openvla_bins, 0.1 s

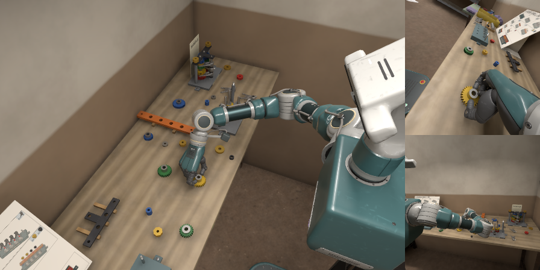R -14 161 1082, 16 74 65, -55 62 -56, 16, tips 17 25 107, 17 68 108, 6 44 74, -10 41 66, -21 39 60. Base. Camera 924, 0 -67 -74

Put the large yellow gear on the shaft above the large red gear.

128 128 128 128 128 128 33 128 130 128 128 126 128 128 128 128 128 128 128 128 128 128 128 128 128
